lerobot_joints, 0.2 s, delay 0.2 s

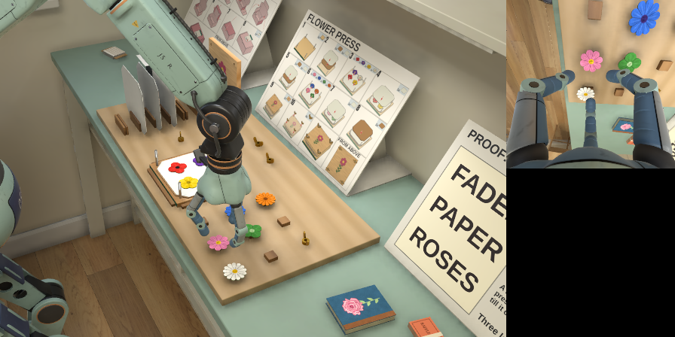R joints 35 39 93 7 42 -21, 431 -307 884, 0 1 -100, 95 -31 0, 55, tips 0 -35 147, 31 17 147, -31 18 147. Torso joints 283. Base. Camera 161 -1090 1632, 31 75 -59, 93 -36 3
{"j1.pos": 34.5, "j2.pos": 38.8, "j3.pos": 93.3, "j4.pos": 7.0, "j5.pos": 42.4, "j6.pos": -21.4, "grip.pos": 38, "thumb_x.pos": 0.0, "thumb_y.pos": -35.4, "thumb_z.pos": 147.1, "index_x.pos": 30.6, "index_y.pos": 17.4, "index_z.pos": 147.1, "middle_x.pos": -30.5, "middle_y.pos": 17.7, "middle_z.pos": 146.7, "t1.pos": 283.0, "forward.pos": 0.0, "left.pos": 0.0, "turn_left.pos": 0.0}

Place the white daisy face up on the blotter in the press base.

{"j1.pos": 38.9, "j2.pos": 44.8, "j3.pos": 84.1, "j4.pos": 7.0, "j5.pos": 45.8, "j6.pos": -24.3, "grip.pos": 39, "thumb_x.pos": 0.0, "thumb_y.pos": -35.5, "thumb_z.pos": 147.1, "index_x.pos": 30.7, "index_y.pos": 17.4, "index_z.pos": 147.0, "middle_x.pos": -30.4, "middle_y.pos": 18.0, "middle_z.pos": 146.6, "t1.pos": 283.0, "forward.pos": -0.2, "left.pos": -0.1, "turn_left.pos": 0.0}
